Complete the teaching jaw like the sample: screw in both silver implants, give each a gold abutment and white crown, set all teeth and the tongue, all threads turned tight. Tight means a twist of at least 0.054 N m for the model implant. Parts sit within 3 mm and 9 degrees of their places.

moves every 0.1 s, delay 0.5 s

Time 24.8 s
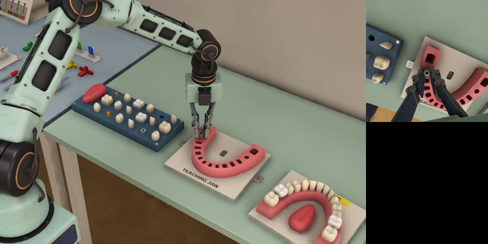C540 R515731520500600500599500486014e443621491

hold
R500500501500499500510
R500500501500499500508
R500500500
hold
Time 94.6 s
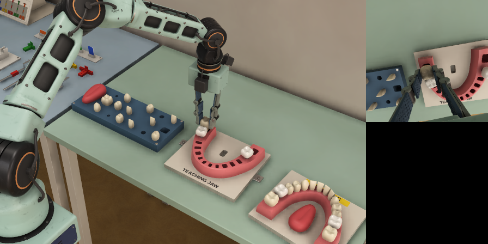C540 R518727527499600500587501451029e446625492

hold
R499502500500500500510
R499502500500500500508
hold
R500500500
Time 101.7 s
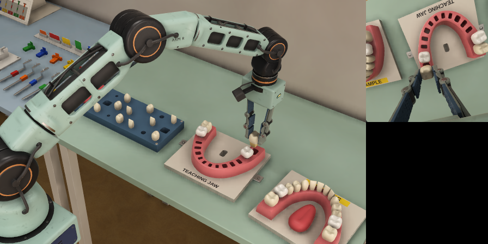C540 R552721505499600501423499564029e479623465

R500502501
R500504501
R500507501
R500508500
R500509500
R500509500
R500509500
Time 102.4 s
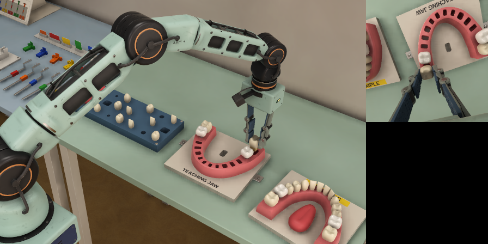C540 R552724505499600501424499564029e480624466

R500508500
hold
hold
R500501500500500501500
hold
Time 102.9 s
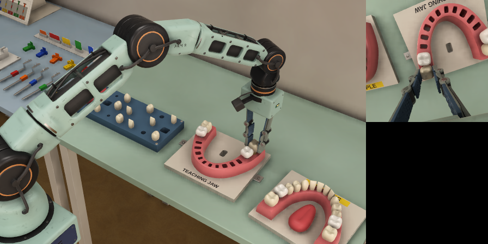C540 R552729505499600501424499564029e480626466

R500502500500500500510
R500502500500500500508
hold
hold
R499493500
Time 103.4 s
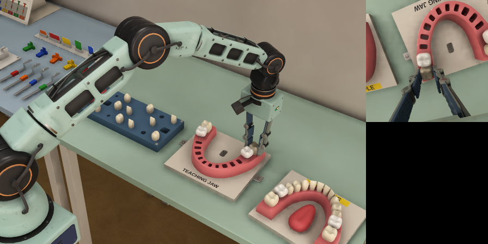C540 R552730505499600501424499564029e481627466

R499483500
R495478501500503500500
R486480503500509500500
R470487507500518500493e474475509
R455494511499527500500
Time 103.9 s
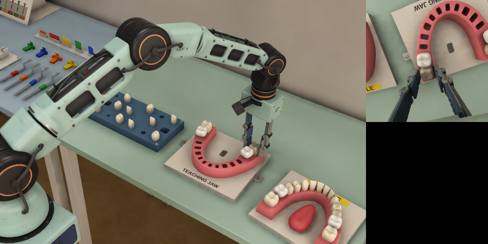C540 R552730505499600501424498564037e481627466

R444499513499533500500
R442502513499535500500
R441503513500536500500
R441503514500536501500
R441502514500536501500
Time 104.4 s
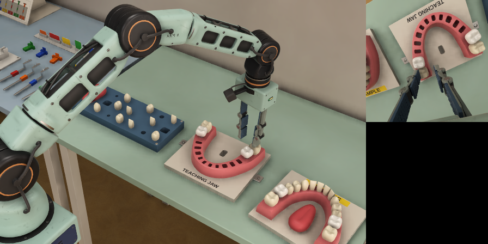C540 R543721507499600501438498579035e470615469

R442503514499536501500
R444504513499534501500
R450505512500531500500
R461506509500524500500
R476508506500515501500
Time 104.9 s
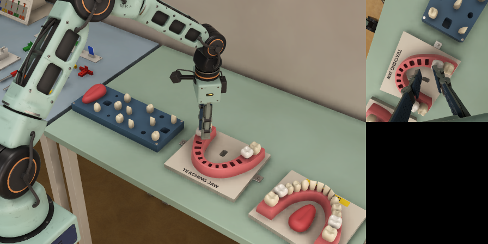C540 R510722514500600501500499600030e447603475

R488508503500508501500
hold
R499501500
hold
hold
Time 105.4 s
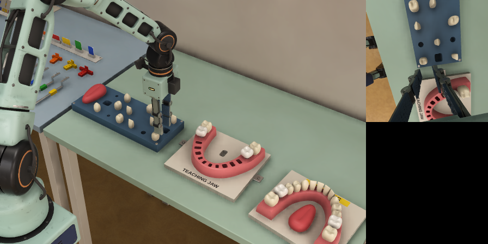C540 R484725521500600501553499585030e430600478

R500504501
R500509501
R500513500
R500515500
R500512500
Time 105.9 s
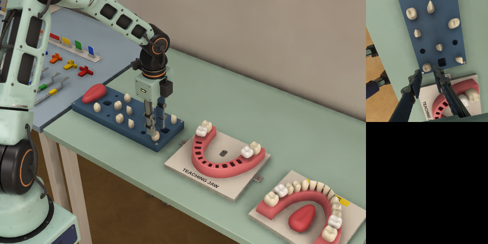C540 R482727521500600501557500582030e430600478

R500508500500501500470
hold
R500501500
R500500500
hold
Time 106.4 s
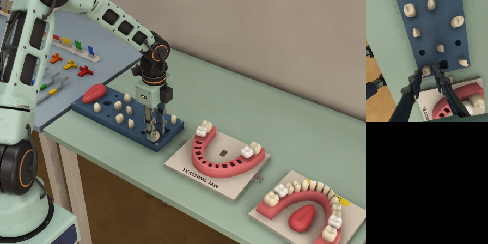C540 R482733521499600501556500583030e431604481

hold
R500498500
R500488500
R501476500
R505463498500505501500
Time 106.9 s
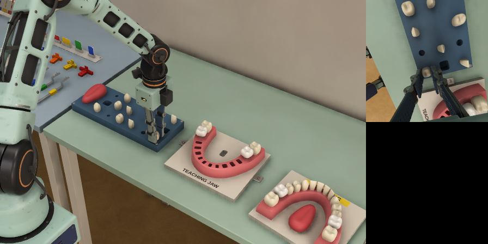C540 R482734521499600501557500582021e432604482

R512457497499513500500
R523466494499525500500
R532480491499535500500
R536493490500539500500e509512511
R537498490500541500500e511515514
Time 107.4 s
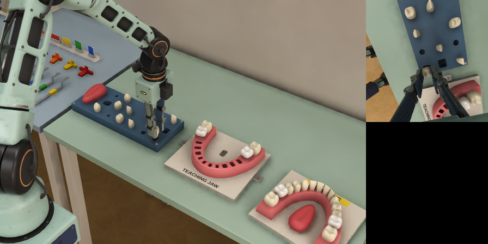C540 R483724521499600501560500580021e430600477

R536502490500540500500e514517514
R535504490500538499500
R528511492500531499500
R520517495500522499500
R511520497500512499500
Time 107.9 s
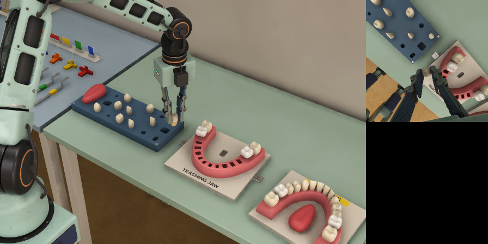C540 R499714516499600500596501529021e432602479

R503518499
R499511500
R500503500500500500500
R500500500
hold
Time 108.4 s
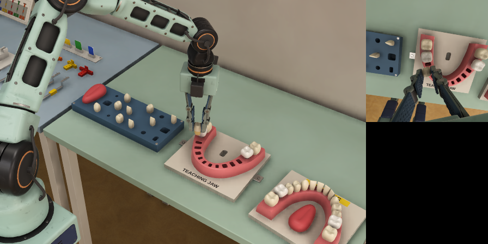C540 R513721513499600500598501479021e440611485

hold
R500502500
R500505500
R501507500
R500508500
R500509500
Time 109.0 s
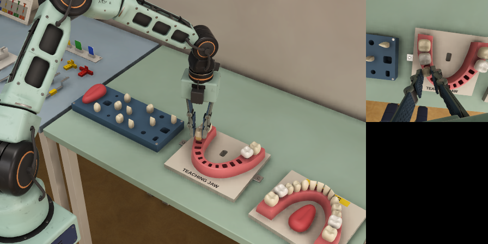C540 R513724513499600500598501479021e440612486

R500509500
R500509500
R500508500
hold
R500501500
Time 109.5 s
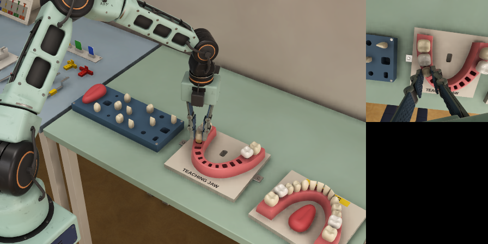C540 R513727513499600500598501479021e441614487

hold
hold
R500501500500500500510
R500501500500500500508
hold
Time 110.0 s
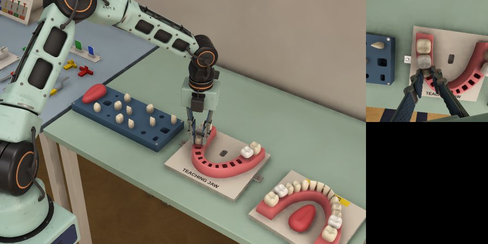C540 R513730513499600500598501479021e442615488

hold
R500494500
R500484500
R497478503500497500500
R491479509500492500500
R481486520500484500500
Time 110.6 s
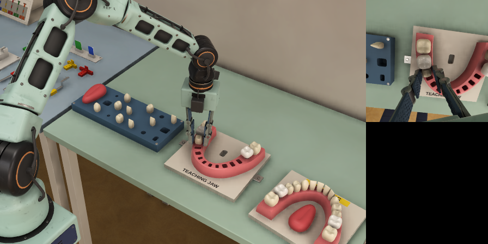C540 R513731513499600500598501479029e442616488

R471495532500474500500
R464501540500467500500
R461503543500465500500
R460503544500465500500
R460504544500464500500
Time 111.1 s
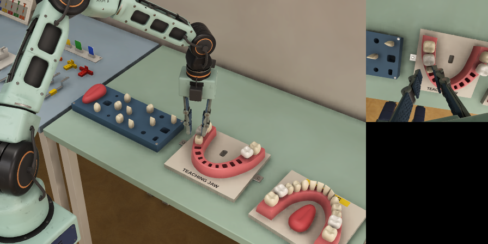C540 R509721517500600501600501492029e438610485

R462505541500466500500e487509509
R466506537500470501500e490511509
R473507529501477501500e494510508
R485509518501486500500
R492508509501492500500
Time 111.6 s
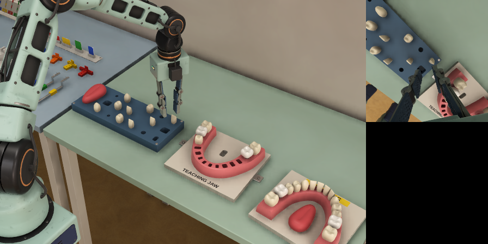C540 R487723540500600500583500555029e430612488

R497504503
hold
hold
hold
R500505500
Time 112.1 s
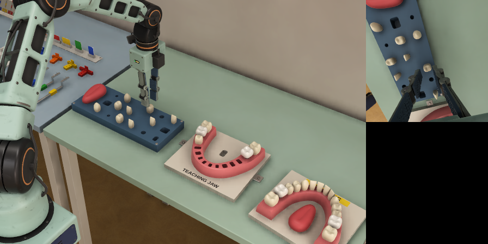C540 R475727554500600500557500582029e426617493

R500509500
R500513500
R500515500
R500512500
R500508500500500500471
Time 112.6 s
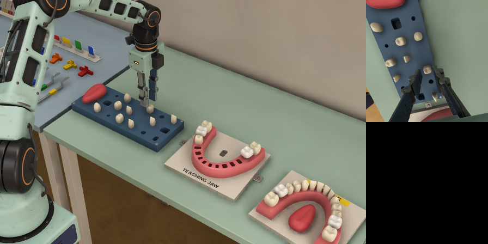C540 R475727554499600501557500582029e426617493

R500504499
hold
hold
hold
R500500500
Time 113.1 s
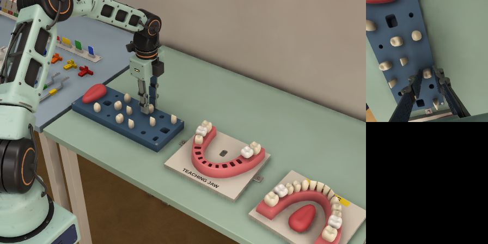C540 R475734554499600501557500582027e427620494

R500498500
R500488500
R501475499
R505462495500498500500
R511456490500494500500
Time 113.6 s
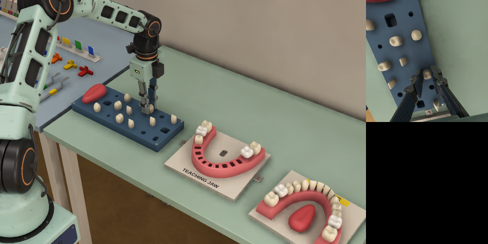C540 R475734554499600501557500582021e427620494

R524466478499488501500
R536482467499482501500
R543494461500478500500
R545498458500476500500
R546499457500476500500
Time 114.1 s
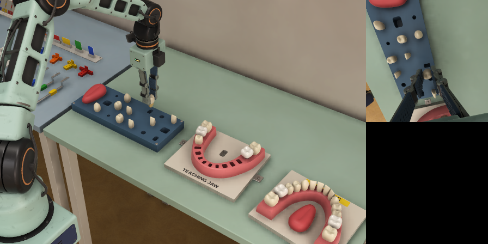C540 R477719551500600501553499585021e427612489

R547500457499476500500
R546500459500476500500
R546500458500476499500
R545500458500476499500e527501484
R545501458500476500500e528504484
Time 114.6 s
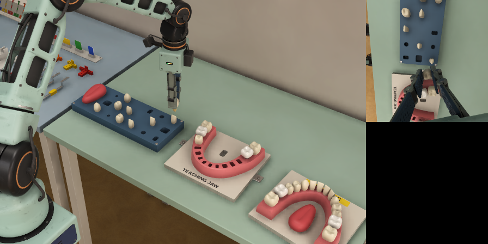C540 R500714530499600501515499599021e441605479

R544502459500477500500
R541503462500478499500
R531509472500483499500
R519517482499490499500
R509520492499495499500
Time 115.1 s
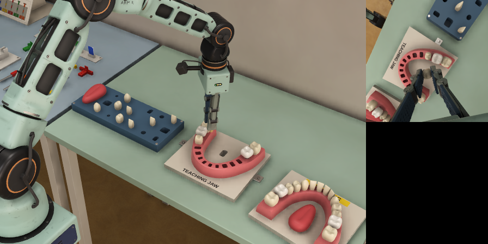C540 R525714508499600501470499595021e457605469

R503518498
R500511500
hold
hold
hold
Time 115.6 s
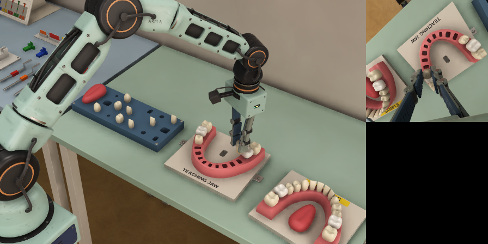C540 R540721494499600500446499584021e469609464

R499502500
R499505501500499501500
R499507501
R500508500
R500509500
R500509500
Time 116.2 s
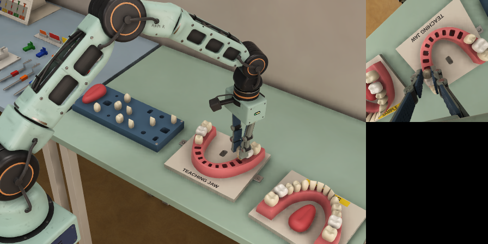C540 R540723494500600500446500584021e470611464

R500509500
R500508500
R500505500
hold
hold
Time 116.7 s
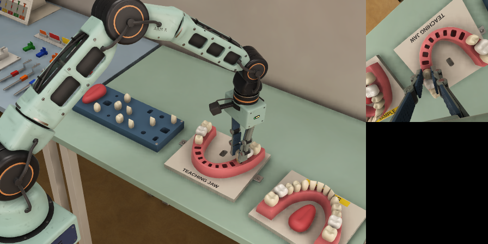C540 R540728494499600500445499584021e471613465

R500501500500500500510
R500501500500500500508
hold
hold
R500494500
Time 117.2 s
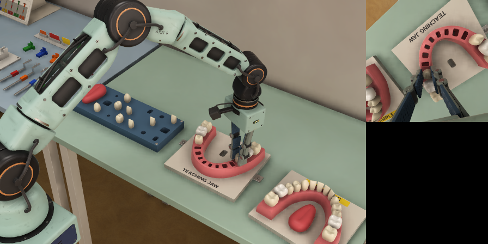C540 R540730494499600500445499584021e472614466

R500483500
R495478502500502500500
R487480507500505500500
R474486515500510500500
R460494522500516500500
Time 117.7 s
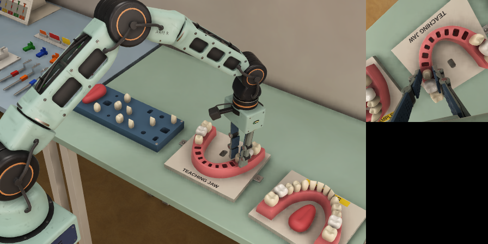C540 R540730494499600500445499584029e471613465

R451499527500520500500
R448501528500520500500
R447502529500520500500
R447502529500521501500
R447502529499521501500e464496515
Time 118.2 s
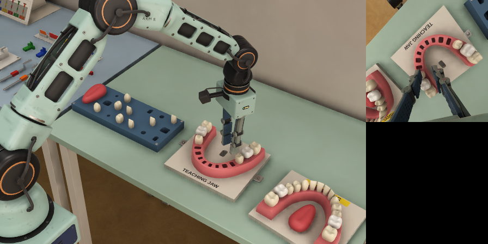C540 R529721500499600501459499591029e462605467

R448502529499521500500e463498514
R447502529500521500500e465498511
R447502528500521501500e466499510
R448502528500521501500
R447503529500521501500
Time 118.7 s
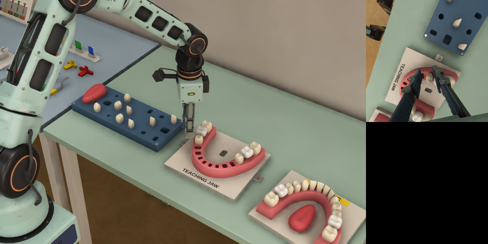C540 R499722516499600500497500600029e442600474

R450503527500520500500
R454504525500518500500
R465506519500514500500
R478509512501509500500
R489508506501504501500
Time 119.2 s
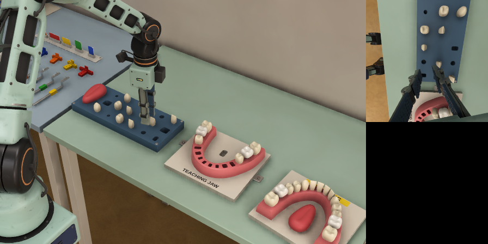C540 R470723532499600500537500593029e423601480

R496504502
hold
R500499500500500500500
hold
R500500500
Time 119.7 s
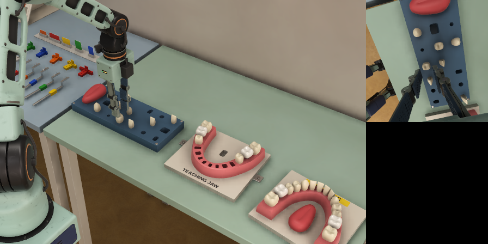C540 R453727540499600500557500582029e412604484

R501503500
R500507500
R500511500
R500514500
R500513500
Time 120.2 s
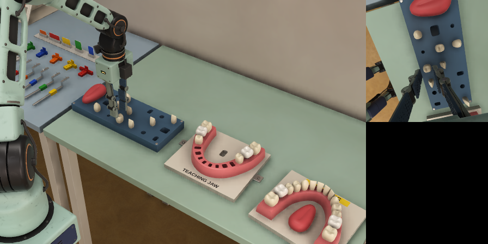C540 R453727541499600500557500582029e412604484

R500510500
R500506500500500500471
hold
hold
hold
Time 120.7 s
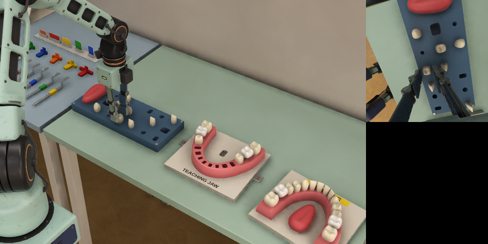C540 R453733541499600500557500582029e413607486

hold
hold
R500494500
R500484500
R502471498500501500500
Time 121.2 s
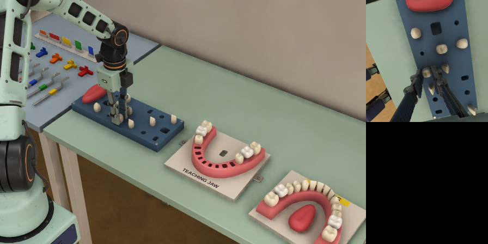C540 R453734541499600500557500582021e414608487

R506459496500503500500
R517460491500509500500
R531472483500516500500
R542486476499521500500
R549495472499524500500
